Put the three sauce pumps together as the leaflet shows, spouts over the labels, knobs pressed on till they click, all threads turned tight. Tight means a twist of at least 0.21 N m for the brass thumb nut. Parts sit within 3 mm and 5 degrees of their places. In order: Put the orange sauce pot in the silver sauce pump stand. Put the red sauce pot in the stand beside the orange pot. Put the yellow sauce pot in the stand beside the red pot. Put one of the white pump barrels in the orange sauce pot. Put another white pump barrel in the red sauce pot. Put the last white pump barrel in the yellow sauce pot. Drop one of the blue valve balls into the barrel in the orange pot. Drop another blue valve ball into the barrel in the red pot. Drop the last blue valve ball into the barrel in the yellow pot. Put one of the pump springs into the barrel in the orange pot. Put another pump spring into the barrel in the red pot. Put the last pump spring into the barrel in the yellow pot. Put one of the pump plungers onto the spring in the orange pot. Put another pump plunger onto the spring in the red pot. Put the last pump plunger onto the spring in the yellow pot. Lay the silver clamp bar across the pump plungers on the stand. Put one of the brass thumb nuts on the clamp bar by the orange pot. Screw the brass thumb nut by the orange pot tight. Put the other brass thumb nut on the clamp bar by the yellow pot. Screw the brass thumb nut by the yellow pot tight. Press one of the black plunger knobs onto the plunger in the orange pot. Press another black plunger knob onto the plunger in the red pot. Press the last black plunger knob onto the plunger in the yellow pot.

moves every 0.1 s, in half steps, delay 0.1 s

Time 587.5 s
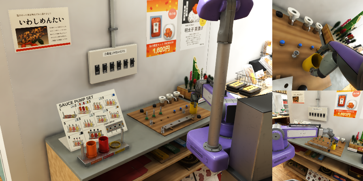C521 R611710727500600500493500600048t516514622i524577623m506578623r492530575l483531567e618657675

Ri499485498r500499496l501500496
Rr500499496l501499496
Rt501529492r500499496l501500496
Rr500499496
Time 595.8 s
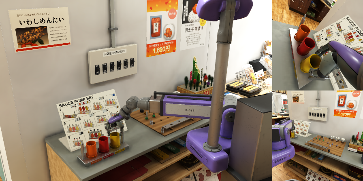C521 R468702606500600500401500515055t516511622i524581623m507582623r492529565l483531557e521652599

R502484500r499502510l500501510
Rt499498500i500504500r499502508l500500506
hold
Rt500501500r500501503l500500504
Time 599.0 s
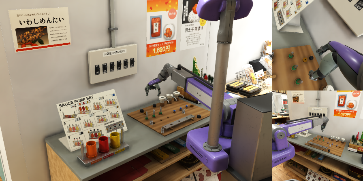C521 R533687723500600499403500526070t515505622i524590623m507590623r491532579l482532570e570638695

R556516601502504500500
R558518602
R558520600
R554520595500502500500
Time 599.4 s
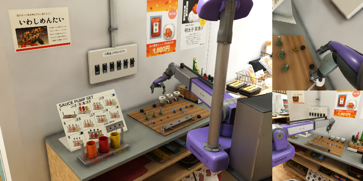C521 R545691744500600500404500528070t515505622i524590623m507590623r491532579l482532570e579641713

R549520585500504500500
R540522568
R527522546
R515524523
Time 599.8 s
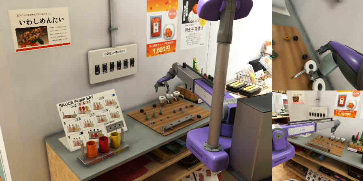C521 R553696760500600499404500529070t515505622i524590623m507590623r491532579l482532570e586645730

R506520506
R502512498
hold
hold
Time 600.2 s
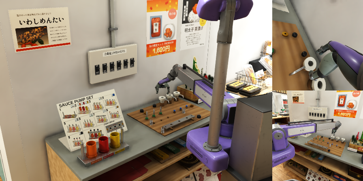C521 R554699762500600499404500529070t515505622i524590623m507590623r491532579l482532570e588649733

hold
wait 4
R500512498
R500526498
R500538500
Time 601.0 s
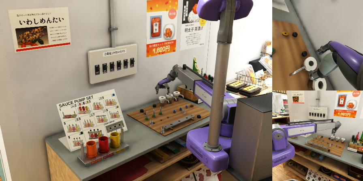C521 R554701761500600500404500529070t515505622i524590623m507590623r491532579l482532570e588649732

R502540500
R502538500
R502530500
R500516500
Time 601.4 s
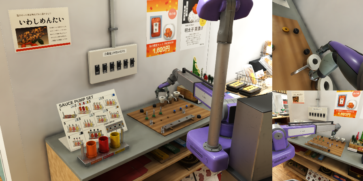C521 R554709762500600500404500529070t515505622i524590623m507590623r491532579l482532570e588657733

hold
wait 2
Rt500503500i499498500m500496500
Rt500504500i499496500m500495500
Rt500504500i500495500m500495500
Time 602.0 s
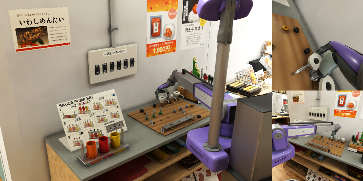C521 R554711762500600500404500529069t515505622i524589623m507589623r491532579l482532570e587659733

Rt500504500i500495500m500495500
Ri500494500m500495500
Rt500503500i500494500m500495500
Rt500503500i500494500m500495500
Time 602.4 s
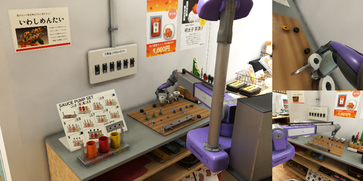C521 R554711762500600500404500529059t515509622i524584623m507584623r491532579l482532570e587659733

Rt500503500i500495500m500495500
Rt500501500i500495500m500495500
Rt500499500i500501500m500499500
Rt500511499i500495500m500496499r500499498l500500499
Rt501524496i499490499m499491498r500499496l501499497
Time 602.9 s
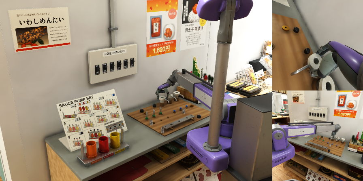C521 R554710762500600500404500529051t515511622i524577623m507577623r491532579l482532570e587659733

Rt502533492i498484498m499486496l501499496
Rt503531492m499485496r500499496l502499496
Rt503531491i498482497m500483495r500499496l501499496
Rr500499496l501499496
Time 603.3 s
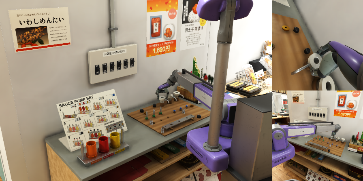C521 R554711762500600500404500529047t515515622i523577623m506577623r491531575l483531566e587659733

Rr500499496l501499496
Rr500499496l501500496
Rr500499496
R502494498r500499496l500500498
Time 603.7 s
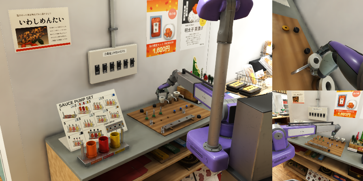C521 R554710762500600500404500529047t515515622i523577623m506577623r492529572l484530562e587659733

R502476498r500499496l500500498
R500452498
R498434494r500500496l500501499
R495426488
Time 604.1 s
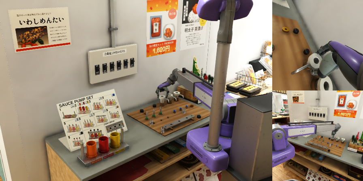C521 R554708762500600500404500529047t515515622i524577623m506577623r492528568l484530558e587655733

R482426467
R465428444
R451438421t502531491r500500497
R445448411
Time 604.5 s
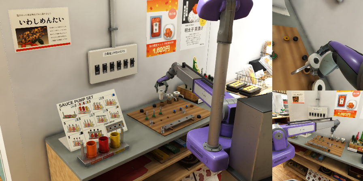C521 R550693756500600500404500529047t515515622i524577623m506577623r492528565l483531557e584643727

R440456404500500500500
R438464400
R438468400
R438472400
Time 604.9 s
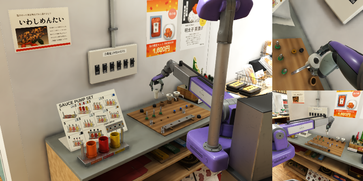C521 R538684738500600500405500530047t515515622i524577623m506577623r492528564l483531557e575636709

R438476400
R436480398
R438484400
R436486398
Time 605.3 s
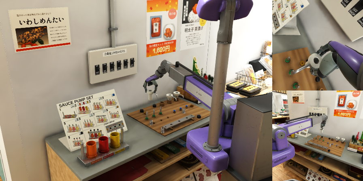C521 R526680719500600501405500530047t515515622i524577623m506577623r492528564l483531557e565632691

R436488398
R436490398
R438492398
R436492396
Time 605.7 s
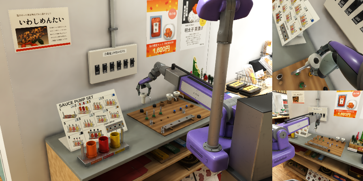C521 R513678699501600500405500530047t515515622i524577623m506577623r492528564l483531557e554631673

R438490398
R438488398
R438488398
R438488400
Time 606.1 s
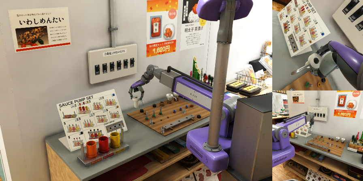C521 R500676678501600500405500530047t515515622i524577623m506577623r492528564l483531557e544630655

R438486400
R436486398
R438484400
R438482400
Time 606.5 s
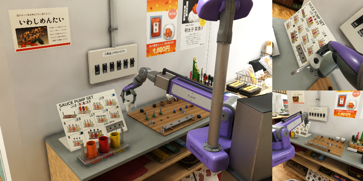C521 R487674658501600500405500530047t515515622i524577623m506577623r492528564l483531557e534628639

R438482400
R436482398
R438484400
R438488400
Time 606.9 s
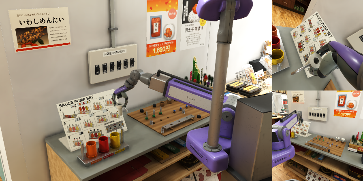C521 R474671638501600500405500530047t515515622i524577623m506577623r492528564l483531557e523626622

R436492398
R438496400
R436500398
R438506400
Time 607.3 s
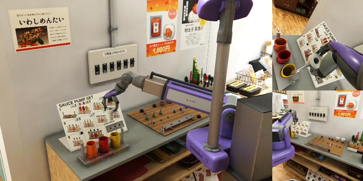C521 R461670619501600500405500530047t515515622i524577623m506577623r492528564l483531557e512624606

R436512398
R438518400
R438526402
R441534408
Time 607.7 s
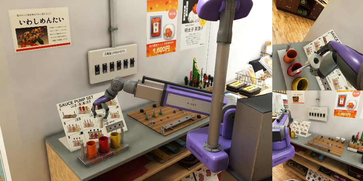C521 R449672601501600500405500530047t515515622i524577623m506577623r492528564l483531557e500626590

R452548423
R465558442
R484568469
R495572488
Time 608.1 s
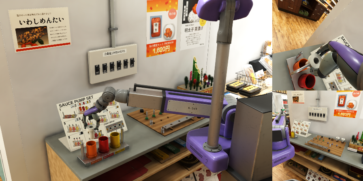C521 R438682583501600500405500530047t515515622i524577623m506577623r492528564l483531557e491634577

R502566500
R502550502
R502528502
R502512500
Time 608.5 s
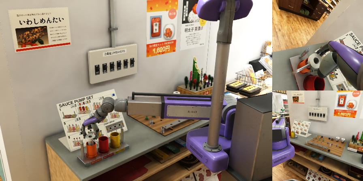C521 R437695581500600500404500530047t515515622i524577623m506577623r492528564l483531557e490645576

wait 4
R502496502
hold
hold
hold
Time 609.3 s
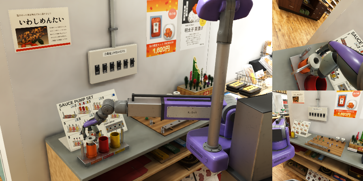C521 R437697582500600500404500530047t515515622i524577623m506577623r492528564l483531557e490646576

R502506502
R502514504498498500500
hold
R502504502
hold
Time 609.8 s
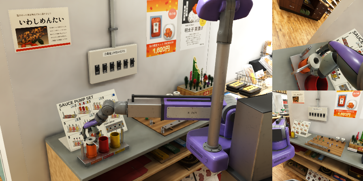C521 R437699582500600499404501529047t515515622i524577623m506577623r492528564l483531557e490648577

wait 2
R502500500
R502504500
R502508500
R502510500
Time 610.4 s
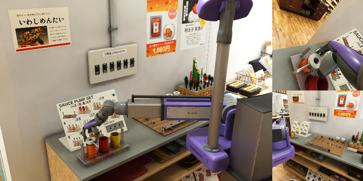C521 R437699582500600499404501529047t515515622i524577623m506577623r492528564l483531557e490649577

R502510500
R502510500
R502506500
hold
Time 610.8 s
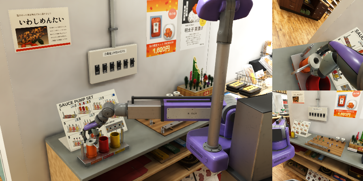C521 R437702582500600499404500529047t515515622i524577623m506577623r492528564l483531557e490651577

R502498500
hold
hold
Ri498482497m500484496r500501498
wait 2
Rt501516497i499491499m500492498r500500499
R502500500t500499500i501500500m500500499r500499500l500500501
Ri500501500m500501500l500499500
R502498500t500499500l501500500
R502494502i499500500m500501500l501500500
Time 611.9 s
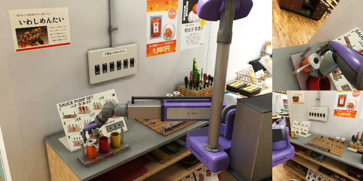C521 R437702582500600499404500529051t515513622i524579623m506579623r493528564l483531557e490651577

R502486502t500499500i500501500l500501500
R502476500t500495500i500505500m500505500r500500501l500500501
R502468500t500493499i500509500m500508500r499501505l500499505
R500476500t500493499i500509500m500509500r499501506l500500508
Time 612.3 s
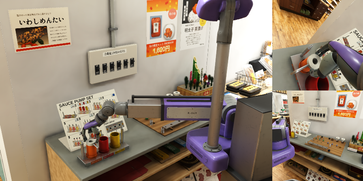C521 R437699582500600499404500529057t515510623i524582623m506582623r493528565l483531557e490649577

Rt500497500r499502510l500500508
Rl500502508
Rr500502505
Rl500502505
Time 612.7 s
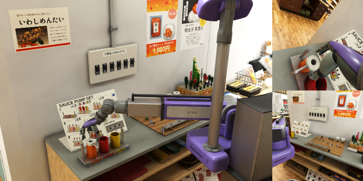C521 R437697582500600499404501529069t515505622i524589623m506589623r492530575l483531565e490647577

R506486504m500501500r500501502l500501502
R509464511502502500500l500501502
R522446529502506500500l500500502
R539440554500510500500
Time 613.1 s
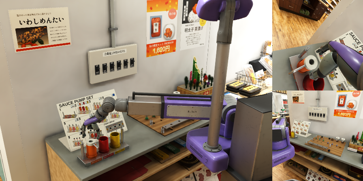C521 R438693583500600500404500530069t515505622i524590623m506590623r492531578l482532569e490644577

R556444577500514500500
R563454590500516500500
R567464594500516500500
R570472598500518500500
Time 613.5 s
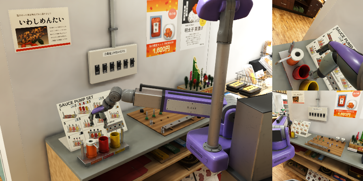C521 R448683598500600500408500538069t515505622i524590623m506590623r492531578l482532570e499636586

R572476600500518500500
R570482600500518498500
R570486600502518498500
R570490600502518498500
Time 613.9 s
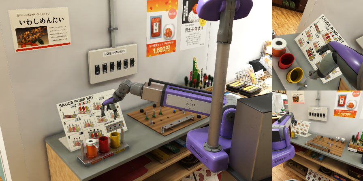C521 R462679618500600499413500549069t515505622i524590623m506590623r492531578l482532570e511632600

R572494600502518500500
R572498600500518500500
R572500600500518500500
R570502600502518498500
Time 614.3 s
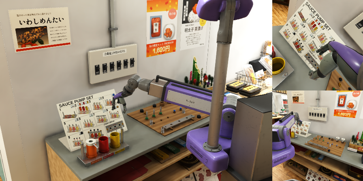C521 R476678638499600499420500560069t515505622i524590623m506590623r492531578l482532570e522631613

R570502602502520498500
R572502600502520498500
R574502603502518500500
R572502600502518500500
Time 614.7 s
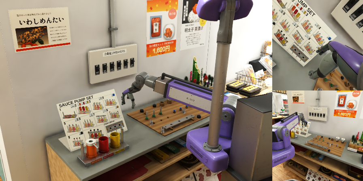C521 R489678658500600499428500569069t515505622i524590623m506590623r492531578l482532570e532632626

R572502602500518500500
R572500602500520498500
R570498600502518498500
R570498598502518498500
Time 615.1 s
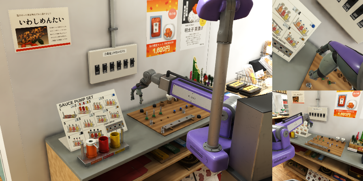C521 R503679678500600499437501578069t515505622i524590623m506590623r492531578l482532570e542632641

R572496600502518500500
R572496600502518500500
R572494600502518500500
R570494598502518500500
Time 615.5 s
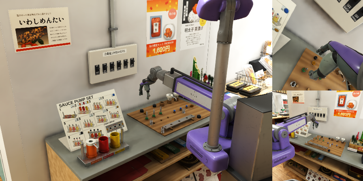C521 R517679698500600499447500585069t515505622i524590623m506590623r492531578l482532570e551632655

R572494600502520500500
R572494598500520498500
R572496600500518498500
R572496602502518498500
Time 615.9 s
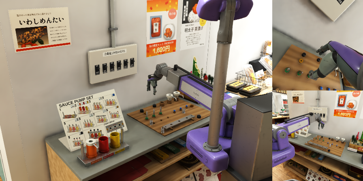C521 R531678717500600499458501591069t515505622i524590623m506590623r492531578l482532570e559631671

R572500600502518500500
R572504600502520500500
R572508598502518500500
R572510600502518498500
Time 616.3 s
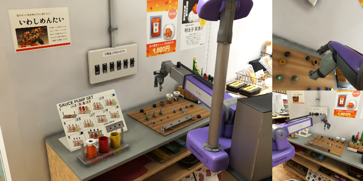C521 R545679737500600499470501595069t515505622i524590623m506590623r492531578l482532570e567631688

R572514598502518498500
R568520596502518500500
R568526596502518500500
R568534596502518500500
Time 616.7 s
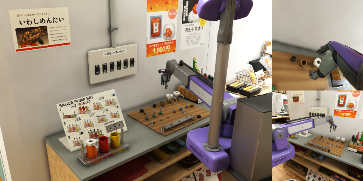C521 R558682757500600499481500598069t515505622i524590623m506590623r492531578l482532570e575634705

R563544588502516500500
R552556571502514500500
R535560550502510498500
R519558525
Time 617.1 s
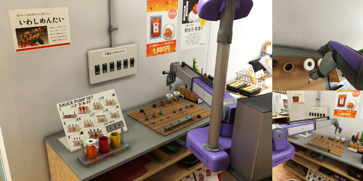C521 R569690772500600500491500600069t515505622i524590623m506590623r492531578l482532570e582641720

R506542506
hold
R500504498
hold
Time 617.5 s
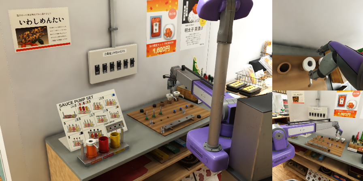C521 R571699775500600500493500600069t515505622i524590623m506590623r492531578l482532570e584648723

hold
hold
hold
R500498496
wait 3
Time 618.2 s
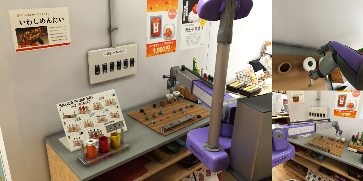C521 R571699775501600500493500600069t515505622i524590623m506590623r492531578l482532570e583649723

R502512498
R502526498
R500538498
R500542498
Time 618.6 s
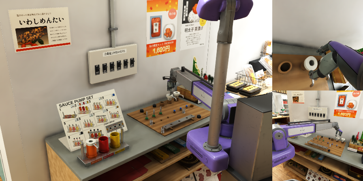C521 R571703775501600500493500600069t515505622i524590623m506590623r492531578l482532570e583651723

R500538498
R502530498
R502516498500500502500
hold
